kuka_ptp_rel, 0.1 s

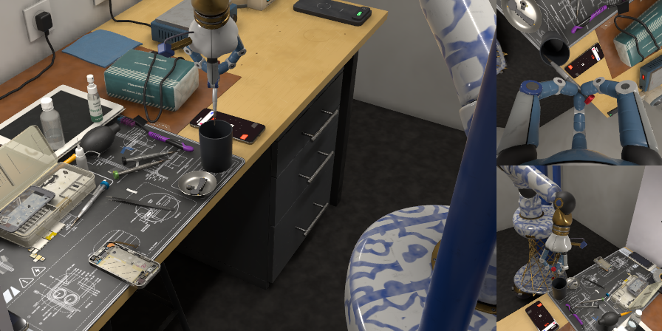R joints -1 49 55 82 118 -66 -96, 588 271 190, 33 -9 -94, 90 -27 34, 6, tips 0 -11 131, 10 5 132, -9 6 132. Torso joints 497. Camera -464 493 822, 76 -21 -62, -26 -97 0

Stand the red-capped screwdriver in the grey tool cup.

PTP_REL {A1 -0.01, A2 0.09, A3 -0.04, A4 -0.07, A5 -0.05, A6 0.04, A7 -0.04}
GRIP(0.0)
